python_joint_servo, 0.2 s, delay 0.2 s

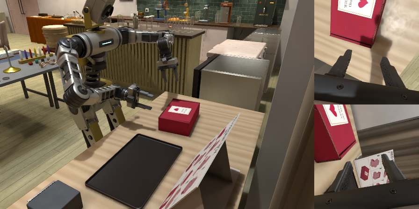R joints 58 36 -110 124 143 89 -166, 435 -78 939, 98 14 -14, 14 2 99, 60. L joints 84 44 -84 116 73 -91 -11, 437 155 986, 25 3 -97, -96 -14 -25, 60. Torso joints 438. Base. Camera 977 -966 1445, -44 78 -45, 87 49 0
right.servo_j([1.018, 0.626, -1.928, 2.167, 2.504, 1.552, -2.894])
right.gripper.move(0.060)
left.servo_j([1.466, 0.767, -1.462, 2.025, 1.272, -1.588, -0.188])
left.gripper.move(0.060)
torso.move(0.438)
base.move(0.000, 0.000, 0.000)

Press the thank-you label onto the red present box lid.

right.servo_j([1.019, 0.626, -1.927, 2.170, 2.506, 1.553, -2.895])
left.servo_j([1.485, 0.836, -1.457, 2.088, 1.301, -1.600, -0.195])
torso.move(0.437)
